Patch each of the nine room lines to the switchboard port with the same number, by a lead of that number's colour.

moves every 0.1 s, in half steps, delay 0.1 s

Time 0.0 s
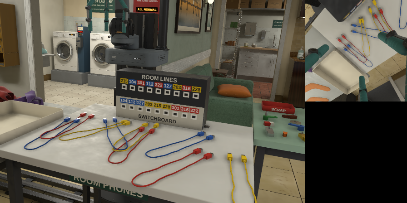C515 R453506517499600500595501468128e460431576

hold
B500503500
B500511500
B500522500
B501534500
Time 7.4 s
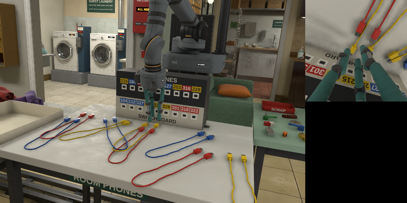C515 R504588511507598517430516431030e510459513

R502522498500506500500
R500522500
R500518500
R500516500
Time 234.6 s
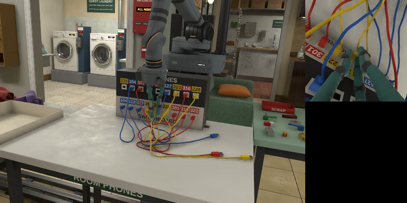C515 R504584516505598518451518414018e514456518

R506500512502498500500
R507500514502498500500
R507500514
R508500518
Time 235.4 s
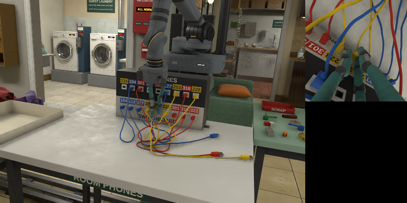C515 R504584518504599516453516413018e515455520

R511502525
R512502527
R513502532
R515502534
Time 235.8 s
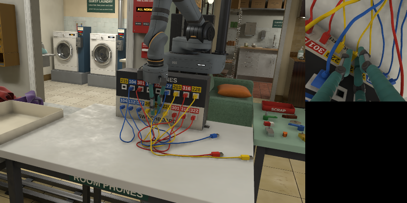C515 R504584518504599515453515413018e515455521

R514502536
R516502538
R517502543
R501496506500500500500
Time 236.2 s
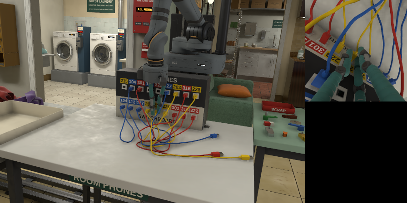C515 R504584518504599514453514413018e515454522

hold
hold
R501498506
hold
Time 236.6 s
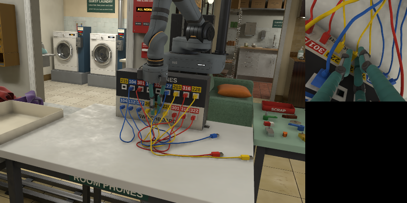C515 R504584518504599514452514413018e515454521

hold
R498498500
R497498493
hold
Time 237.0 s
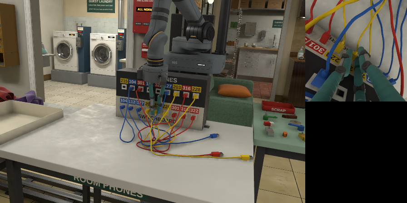C515 R504584518504599515452515413018e515455521

hold
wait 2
R500500500500500500500
hold
hold
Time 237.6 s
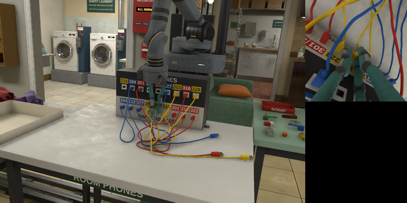C515 R504584518504599515453515413018e515455521

hold
R500500500500500500510
R500500500500500500506
hold
hold
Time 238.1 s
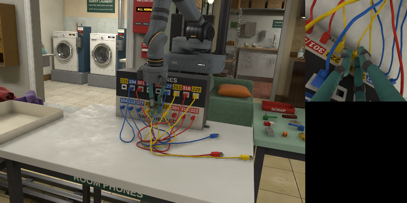C515 R504584518504599515453515413024e515455521

hold
hold
R497480487498500502500
R493460476
R493450478
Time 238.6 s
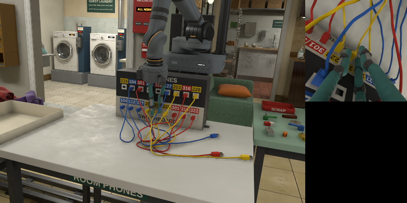C515 R504581516504599514452515413024e517452522

R495448485
R496446489
R498446491
R502448492
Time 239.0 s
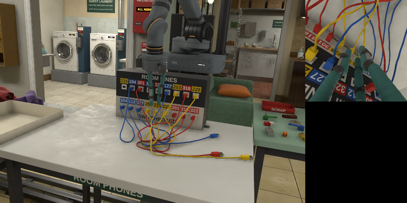C515 R503570513503599514452514413024e520446525

R507448487
R519452480
R531458470500502498500
R552470452500510500500
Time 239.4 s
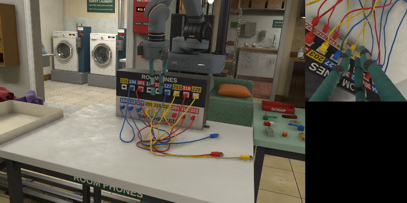C515 R505558509503599514452514413024e528440530

R569482440500520500506
R579494434500526500500
R581500434500530498500
R576500435500534498500
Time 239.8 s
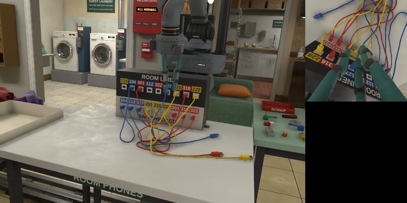C515 R518554498505599514441514420031e535441526

R574500437498536500500
R573500439498534500500
R571500442498534500500
R566500443498536500500
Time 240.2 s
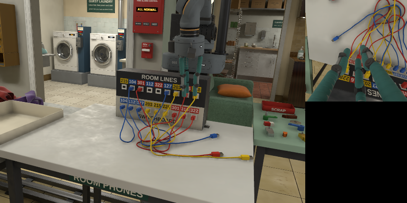C515 R537554482509599512421514441030e545446518

R564500443498536500500
R566500443498534500500
R568500444498534500500
R568500444498536500500
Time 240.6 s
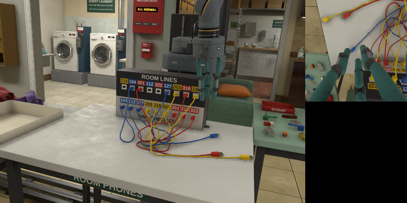C515 R551554470511599509408513464030e552451512

R569502442498536500500
R571508438498534500500
R571518438498534500500
R561544448498532500500
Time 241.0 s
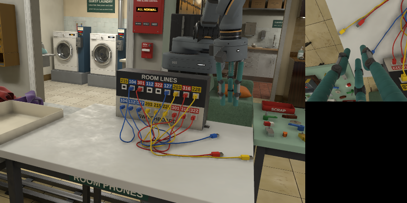C515 R565555458512599506402513487030e558457507

R544572461498530500500
R524588477498524500500
R507592489498518500500
R497582495496510499500
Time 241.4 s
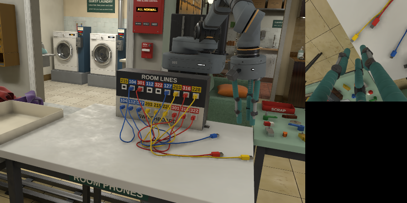C515 R576572449513599503401512510031e564472499

R496568499
R496550501
R496534499
R498518500
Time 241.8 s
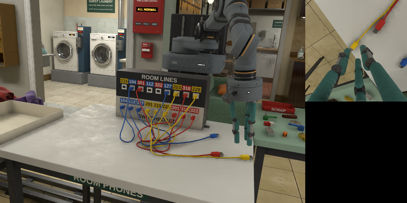C515 R575585449513599502402513513031e564479496

hold
hold
hold
R496510499500504500504
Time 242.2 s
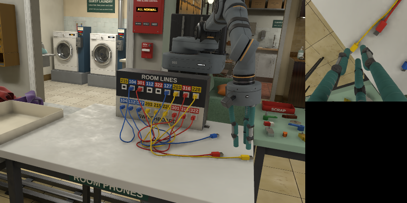C515 R575586449513599501402513513030e564479496

R494520501502508500500
R494522501502510500500
R496522499500512500500
R498522500
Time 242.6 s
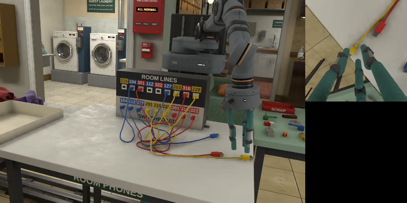C515 R574590449513599501403513519034e564482495

R498520500500502500500
R498516500
R498514500
R500510500
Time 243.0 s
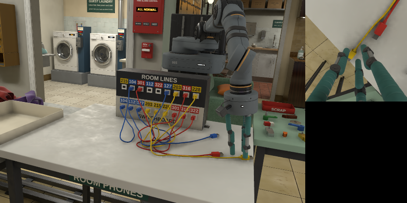C515 R574595449513599501403513521034e563485494

R500508500
hold
R500502500500500500475
R500500500500498500500
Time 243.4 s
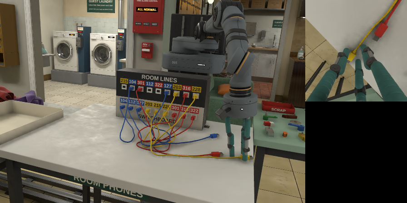C515 R574596449513599501403513521034e563486494

R500500500500494500500
hold
hold
hold
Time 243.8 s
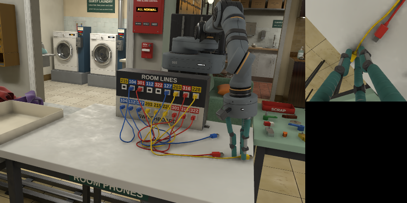C515 R574596449513599501403513519021e563486494

hold
hold
hold
hold
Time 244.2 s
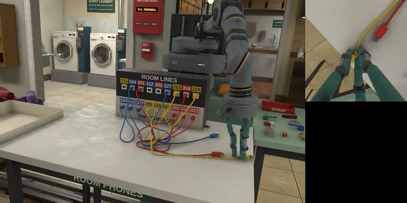C515 R574596449513599501403513519017e563486494

R500476500
R498448500500498500500
R496422499500494500500
R493408503500490500500
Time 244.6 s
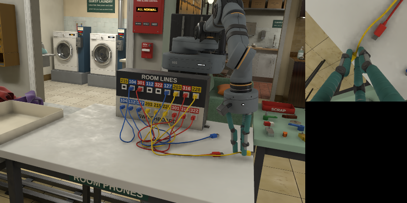C515 R573589449513599501402513518018e563478496

R481404512502482498500
R466410525502476498500
R450420538502474500500
R438430545502472500500
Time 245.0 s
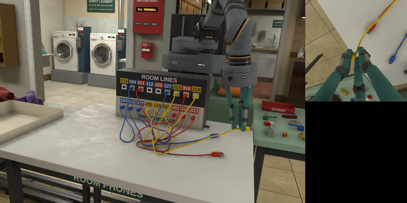C515 R568568452513599503401513503018e559463503

R433440552502468500500
R426450555502466500500
R422460556502464500500
R417470557502464500500
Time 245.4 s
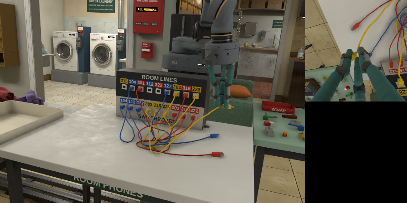C515 R555556462512599505402513483018e553454509

R415482559502464500500e463478528
R415490557504464501500
R417496559504462501500
R413500558502462500500
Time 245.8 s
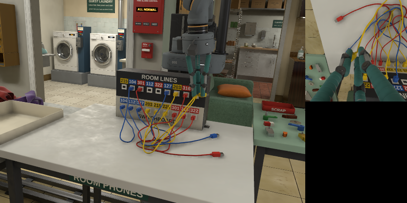C515 R535551476510599509412513454018e542447518

R413502558500464500500
R413502558500466500500
R413500556502468502500
R411500558502468502500
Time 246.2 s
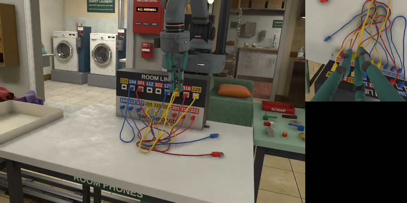C515 R518552488508599511426513434018e534444522

R413500558502470500500
R413500558502472500500
R411500558500476500500
R413500556500482500500
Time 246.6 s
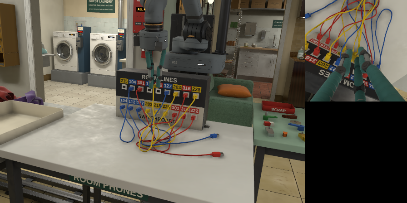C515 R499551500505599513443513419018e524442528

R413502558502490502500
R413504556
R416512555
R423520552500500500500
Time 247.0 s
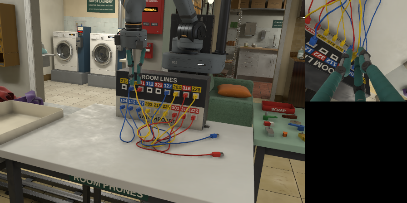C515 R477552515503599514450513414018e509442534

R437530543
R456534531
R476530523
R489522520
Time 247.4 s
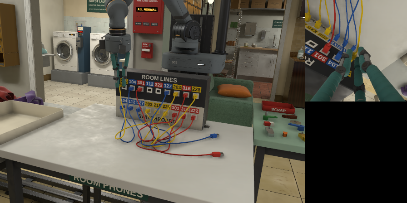C515 R466558523504599513450514414018e500445536

R495512511
R499504504
hold
hold
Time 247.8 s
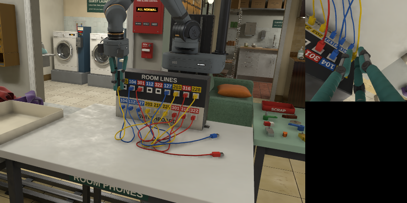C515 R464561526503599513450513414018e498446536

hold
hold
hold
hold
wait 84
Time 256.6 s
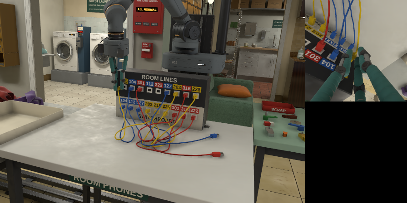C515 R464561526503599513450513414018e498446536

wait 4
R502500502
R505500505498496502500
R506500508498494502500
R506498508498494502500
R505498507
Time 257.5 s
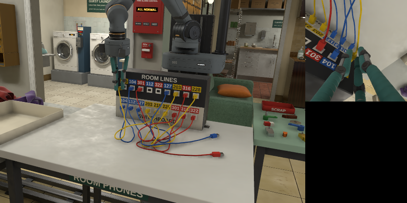C515 R465561527502599512452512413018e499445537

R504500509
R504502509
R503500507
R505500507502498498500
